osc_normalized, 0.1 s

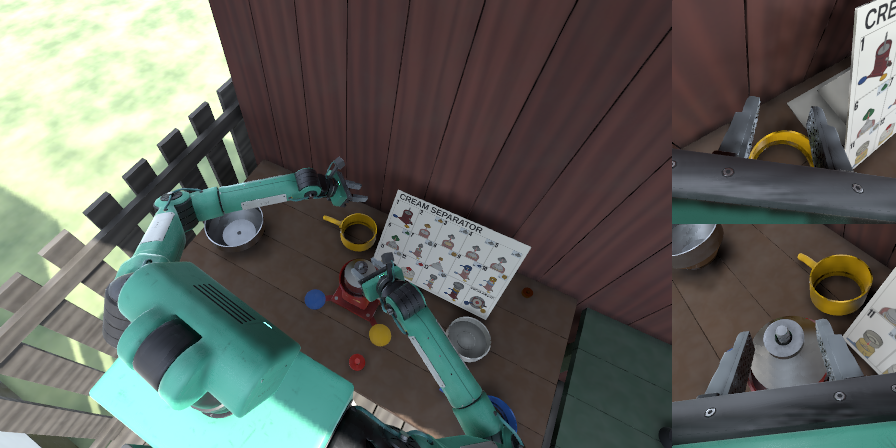R 497 -10 249, 40 71 -58, 87 -50 0, 56. L 737 134 230, 62 -54 -57, -66 -75 0, 43. Base. Camera 66 -189 1227, 45 28 -85, 51 -86 -2

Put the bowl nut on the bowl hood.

[0.038, -0.088, 0.035, -0.001, 0.003, -0.028, -0.01, 0.000, 0.000, 0.000, 0.000, 0.000, 0.000, 0.22, 0.000, 0.000, 0.000]
